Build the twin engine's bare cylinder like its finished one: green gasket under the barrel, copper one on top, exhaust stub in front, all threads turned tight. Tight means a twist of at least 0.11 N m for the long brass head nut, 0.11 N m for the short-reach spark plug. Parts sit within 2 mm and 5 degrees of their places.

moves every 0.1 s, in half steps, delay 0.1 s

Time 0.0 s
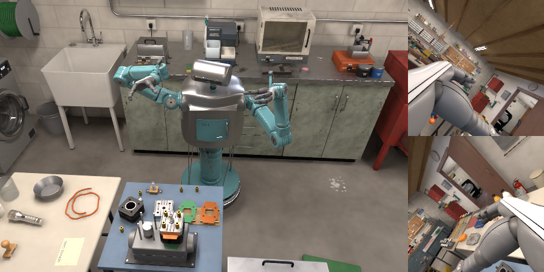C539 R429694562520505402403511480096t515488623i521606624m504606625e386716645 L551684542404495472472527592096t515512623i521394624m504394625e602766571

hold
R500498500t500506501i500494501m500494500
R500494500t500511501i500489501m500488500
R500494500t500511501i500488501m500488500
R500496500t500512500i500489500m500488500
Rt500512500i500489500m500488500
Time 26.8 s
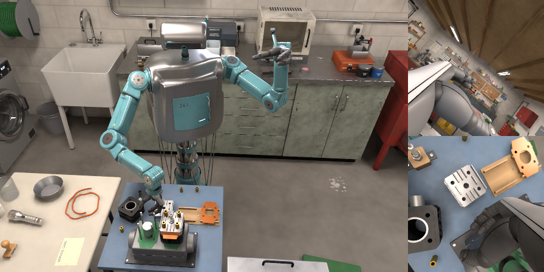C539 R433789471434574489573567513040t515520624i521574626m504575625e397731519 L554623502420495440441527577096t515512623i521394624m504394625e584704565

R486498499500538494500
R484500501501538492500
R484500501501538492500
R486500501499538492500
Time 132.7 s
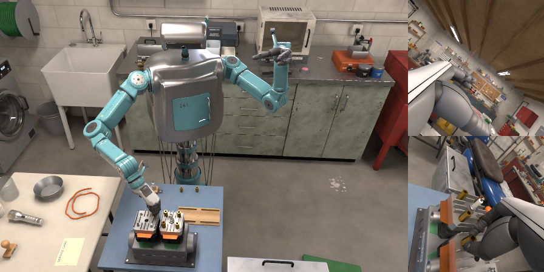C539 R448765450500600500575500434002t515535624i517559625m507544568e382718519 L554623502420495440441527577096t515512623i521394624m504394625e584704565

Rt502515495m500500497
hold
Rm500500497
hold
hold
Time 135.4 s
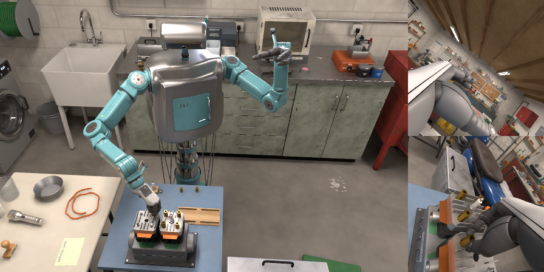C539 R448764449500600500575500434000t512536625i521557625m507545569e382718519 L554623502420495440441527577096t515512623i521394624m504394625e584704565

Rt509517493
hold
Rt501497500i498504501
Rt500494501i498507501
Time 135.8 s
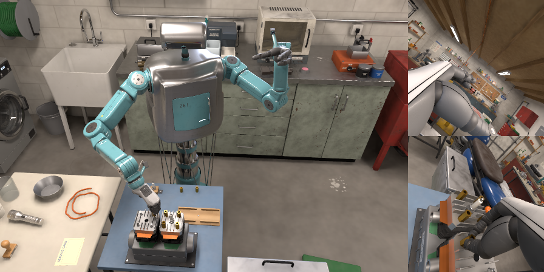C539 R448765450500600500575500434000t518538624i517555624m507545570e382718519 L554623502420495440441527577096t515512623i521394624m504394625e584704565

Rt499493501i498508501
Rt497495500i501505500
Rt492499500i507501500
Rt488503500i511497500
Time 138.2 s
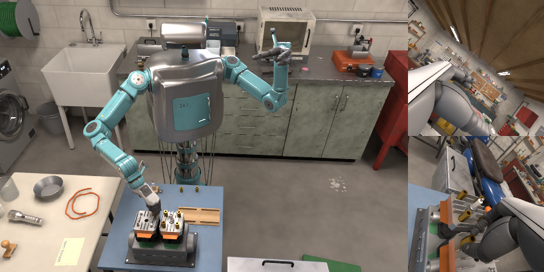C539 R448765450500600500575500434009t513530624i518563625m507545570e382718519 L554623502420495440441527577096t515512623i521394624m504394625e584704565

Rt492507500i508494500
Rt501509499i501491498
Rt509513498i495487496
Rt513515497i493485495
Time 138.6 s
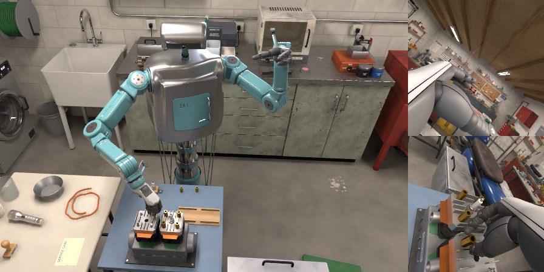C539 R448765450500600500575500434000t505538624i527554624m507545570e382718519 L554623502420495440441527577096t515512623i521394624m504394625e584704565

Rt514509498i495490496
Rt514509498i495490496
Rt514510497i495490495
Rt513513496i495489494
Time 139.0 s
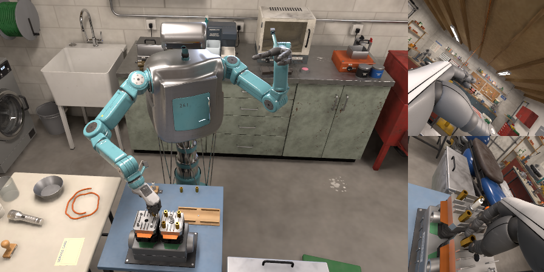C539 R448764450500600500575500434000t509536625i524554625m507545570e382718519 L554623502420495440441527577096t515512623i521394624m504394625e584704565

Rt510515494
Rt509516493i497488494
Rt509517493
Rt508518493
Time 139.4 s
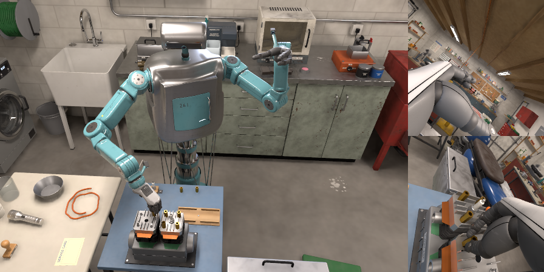C539 R448765450500600501575500434000t514535625i520555624m507545570e383718519 L555623503420495440441527576096t515512623i521394624m504394625e584704565

hold
Rt502499500i496505501
Rt496490501i496510501
Rt496490501i497510501
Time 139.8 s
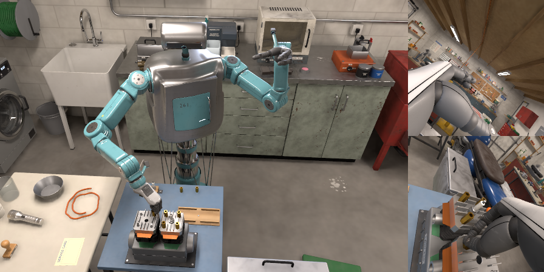C539 R449765450501600501575500434000t521538623i518556624m507545570e383718519 L555623503420495440441527576096t515512623i521394624m504394625e584704565

Rt493494500i502504500
Rt489500500i507500500
Rt487504500i511496500
Rt489507500i510494500
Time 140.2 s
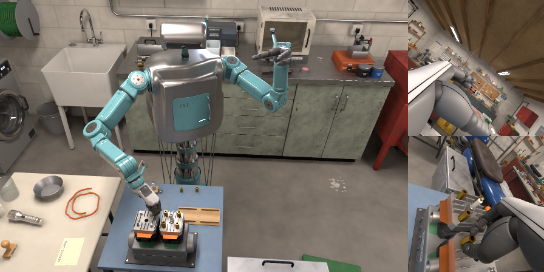C539 R448764449500600500575500434008t511531624i521562625m507545570e382718519 L554623502420495440441527577096t515512623i521394624m504394625e584704565

Rt497508500i504493500
Rt506511499i497489498
Rt512514497i493485495
Rt514509499i494489496
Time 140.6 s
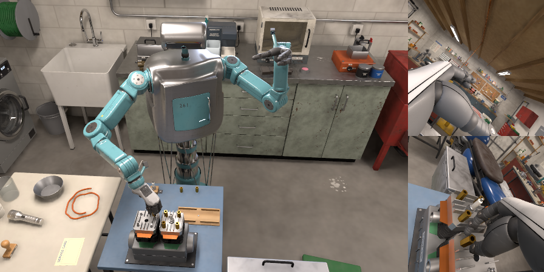C539 R448765449500600500575500434000t506539624i526554625m507545570e382718519 L554623502420495440441527577096t515512623i521394624m504394625e584704565

hold
Rt513509497
Rt514511496i496489494
Rt514512496i495488494
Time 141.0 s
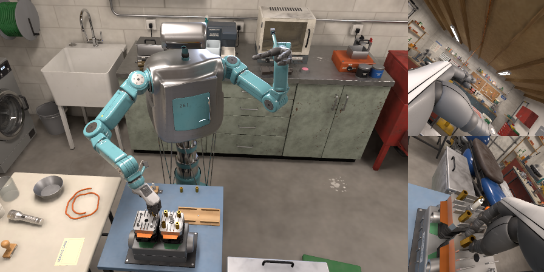C539 R448764450500600500575500434000t506539624i524554625m507545570e382718519 L554623502420495440441527577096t515512623i521394624m504394625e584704565

Rt514513495
hold
Rt515516494
hold
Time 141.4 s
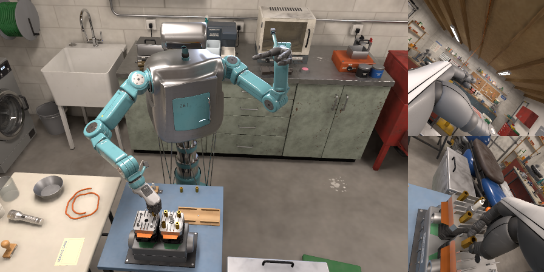C539 R448765450500600500575500434000t506537623i520555625m507545570e383718519 L555623502420495440441527576096t515512623i521394624m504394625e584704565

Rt511498501i496503500
Rt512495501i496506500
Rt511494501i496506500
Rt503497500i500504500
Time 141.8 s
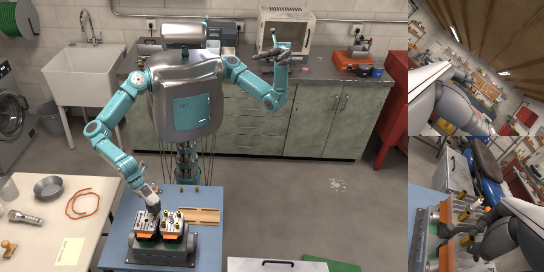C539 R448765449500600500575500434006t515532624i516561625m507545570e382718519 L554623502420495440441527577096t515512623i521394624m504394625e584704565

Rt494499500i506501500
Rt489503500i511497500
Rt488506500i511494500
Rt493507500i506493500
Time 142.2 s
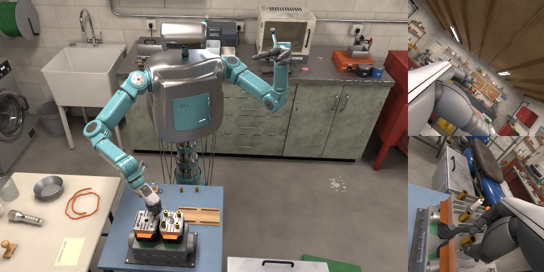C539 R448765450500600500575500434006t508532624i524561625m507545570e382718519 L554623502420495440441527577096t515512623i521394624m504394625e584704565

Rt502510499i499491498
Rt510513498i494487496
Rt512514497i493486495
Rt513508498i495490496
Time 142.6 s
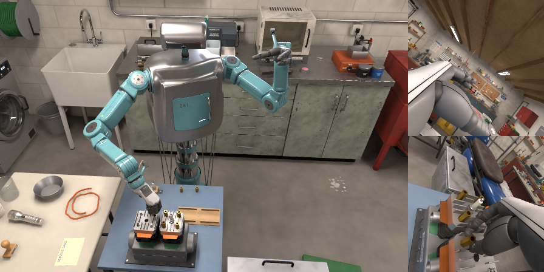C539 R448765450500600500575500434000t506539624i525554625m507545570e382718519 L554623502420495440441527577096t515512623i521394624m504394625e584704565

Rt513509498i496491496
Rt514510497i497490495
Rt514512496
Rt515513495i497488494
Rt514514495
Rt515514495i497487494
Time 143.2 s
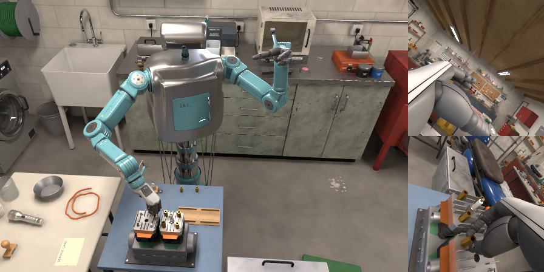C539 R448765450500600500575500434000t506538623i522555625m507545570e383718519 L554623502420495440441527577096t515512623i521394624m504394625e584704565

Rt515515494
hold
Rt512511497i499490496
Rt512501500i497500499
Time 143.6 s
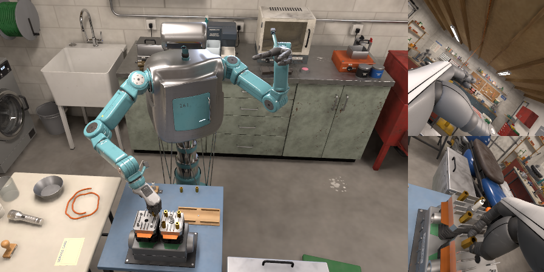C539 R449765450501600500575500434000t505537623i519555624m507545570e383718519 L555623502420495440441527576096t515512623i521394624m504394625e584704565

Rt513493501i497508500
Ri498506500
Rt505495500
Rt500498500i501502500
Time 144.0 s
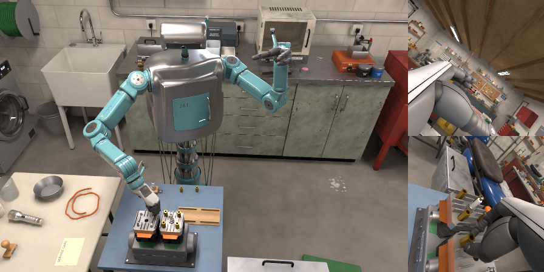C539 R448764450500600500575500434008t517531624i515562625m507545570e382718519 L554623502420495440441527577096t515512623i521394624m504394625e584704565

Rt498499500
Rt501500500i499500500
Rt500500501m500500502
Rt499500501i499500501m499500502
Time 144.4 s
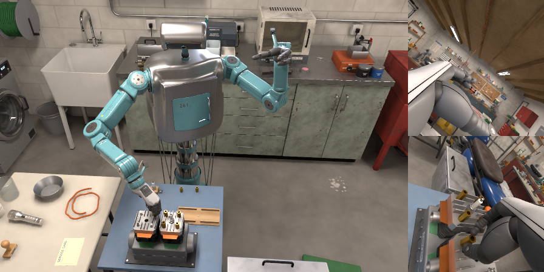C539 R448764450500600500575500434010t516530624i515564625m507545571e382718519 L554623502420495440441527577096t515512623i521394624m504394625e584704565

Rm499500502
R500500500500502500500t499500500m500500502
R500500500500508500500m500500502
R500500500500516500500
R500500500500522500500m500499501
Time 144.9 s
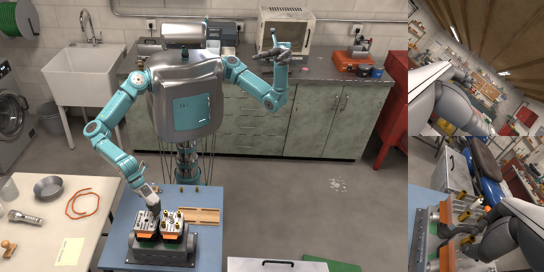C539 R448764449500600500572500431010t515530625i515564626m506544573e382718519 L554623502420495440441527577096t515512623i521394624m504394625e584704565

R500500500500522500500m500499501
R500500500500518500500
R500500500500514500500i500501500
hold
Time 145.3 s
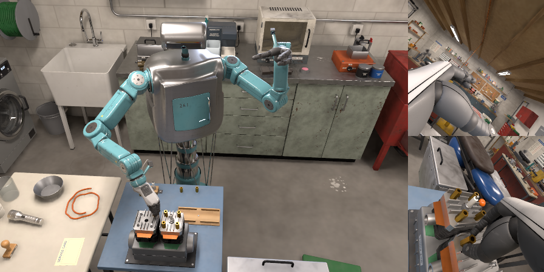C539 R448764449500600500561500421009t515530625i515564626m506544574e382719520 L554623502420495440441527577096t515512623i521394624m504394625e584704565

hold
Rt500502500i500498500
Rt500505500i501494500
Rt500505500
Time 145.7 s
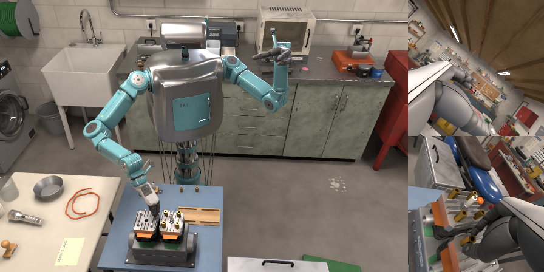C539 R448765450500600500560500420007t515532625i516562626m506544574e382719520 L554623502420495440441527577096t515512623i521394624m504394625e584704565

Rt500505500i501494500
Rt500501500i500497500
Rt500506498i500494498m500500499
Rt501512496i502488495m500500497
Rt502517494i503484493
Rm500500497
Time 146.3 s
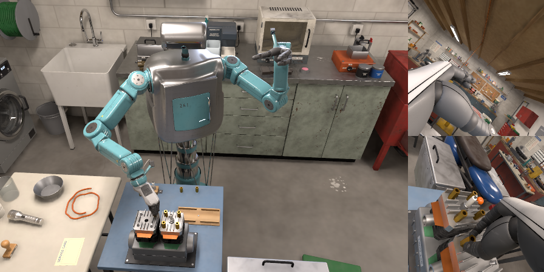C539 R448765449500600500560500420002t515534624i517558625m506544571e382719520 L554623502420495440441527577096t515512623i521394624m504394625e584704565

Rm500500497
Rm500500497
Rm500500497
hold
Rm500500497
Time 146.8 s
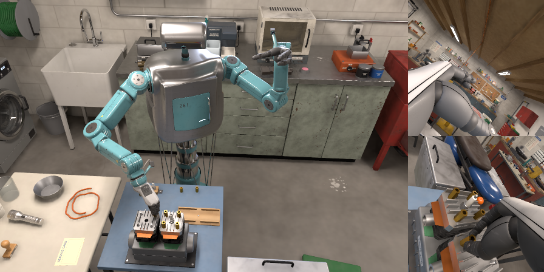C539 R448765449500600500560500420002t515535624i517558625m506544567e382719520 L554623502420495440441527577096t515512623i521394624m504394625e584704565

hold
Rm500500497
hold
hold
Rm500501498
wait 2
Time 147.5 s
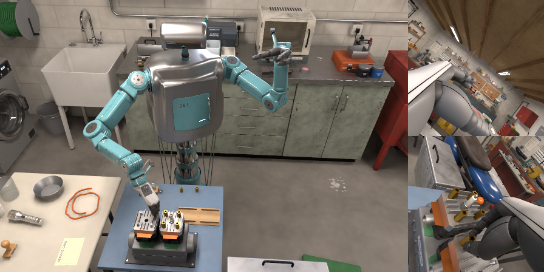C539 R448765449500600500560500420002t515535624i517558625m507545562e382719520 L554623502420495440441527577096t515512623i521394624m504394625e584704565

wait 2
Rt501511496i501489496m500500501
Rt500498500i500502500m500500502
Rt499495500i501505500m500500503
Rt496497500i505503500
Rt491501500i508500500m500500502
Rt490505500i510496500m500499502
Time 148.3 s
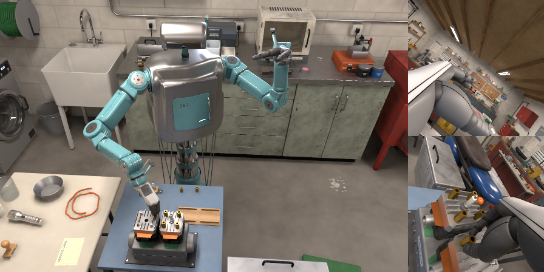C539 R448764450500600500560500420008t513531624i520562625m507545565e382719520 L554623502420495440441527577096t515512623i521394624m504394625e584704565

Rt492506500i507494500
Rt499508500i501492499m500500502
Rt508512499i495488497
Rt513514497i493485495
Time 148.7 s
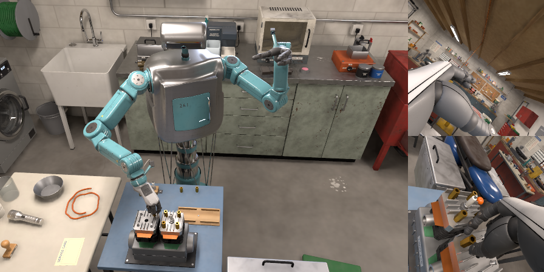C539 R448764450500600500560500420000t505538625i527554625m507544568e382719520 L554623502420495440441527577096t515512623i521394624m504394625e584704565

Rt515509498i495490496
Rt514509498
Rt514510497i496489495
Rt514511496i495488494m500500501
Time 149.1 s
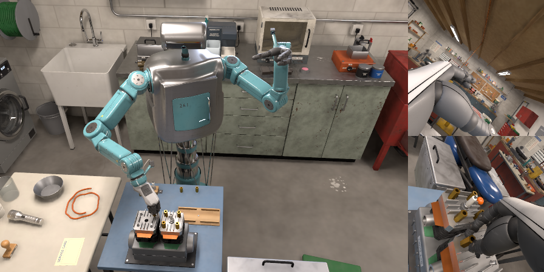C539 R448764450500600500560500420000t506539624i524554625m507545568e382719520 L554623502420495440441527577096t515512623i521394624m504394625e584704565

Rt514512496
Rt515514495
Rt516515495i498487494
hold
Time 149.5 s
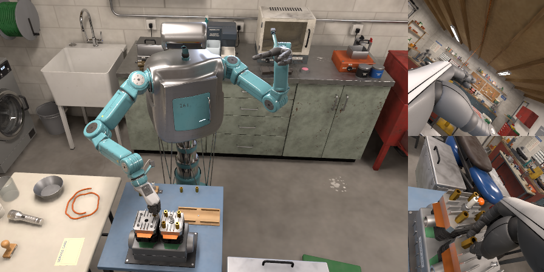C539 R449765450501600500561500420000t504538623i520554625m506545569e382719520 L555623502420495440441527576096t515512623i521394624m504394625e584704565

Rt517516495
Rt514497501i496504500
Rt515494502i497507501
Rt514494501i497506500
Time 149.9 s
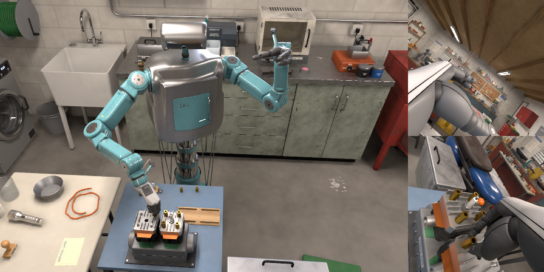C539 R448765449500600500560500420004t512533624i516559625m507545569e382719520 L554623502420495440441527577096t515512623i521394624m504394625e584704565

Rt503497500i501503500
Rt493499500i506501500
Rt488503500i511497500
Rt489506500i511495500
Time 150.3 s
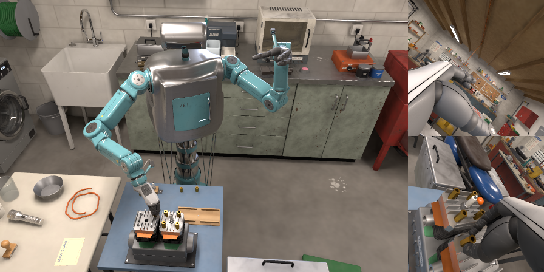C539 R448765450500600500560500420007t510531625i522561625m507545569e382719520 L554623502420495440441527577096t515512623i521394624m504394625e584704565

Rt495508499i505493499
Rt504511499i498490498
Rt511514497i493485495
Rt512514497i493486495
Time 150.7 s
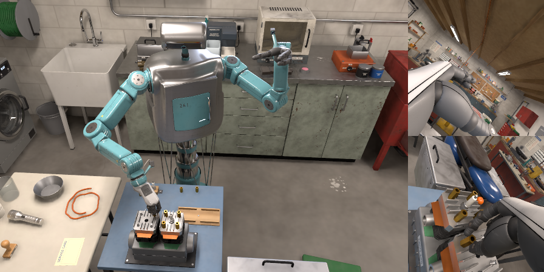C539 R448764450500600500560500420000t506539624i526553625m507545569e382719520 L554623502420495440441527577096t515512623i521394624m504394625e584704565

Rt513509498i495490496
Rt515509498
Rt515511497
Rt515513496i497489494
Rt515514495i496488494
Rt515514495i496487494
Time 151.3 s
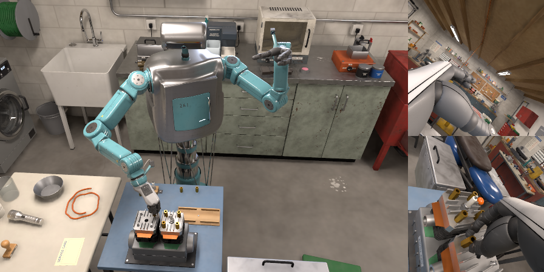C539 R448765450500600500560500420000t505538624i522554625m507545569e382719520 L554623502420495440441527576096t515512623i521394624m504394625e584704565

Rt516515495
Rt517516495
hold
Rt514510497i500492496
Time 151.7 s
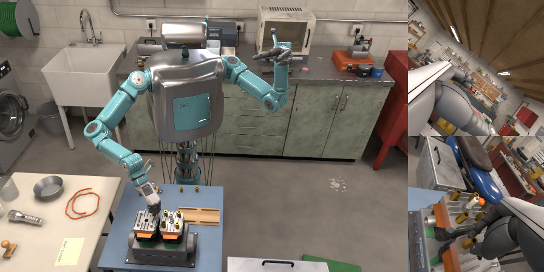C539 R449765450501600500561500421000t503537623i518555625m507545569e382719520 L555623502420495440441527576096t515512623i521394624m504394625e584704565

Rt514499500i498502499
Rt514493501i497508501
hold
hold
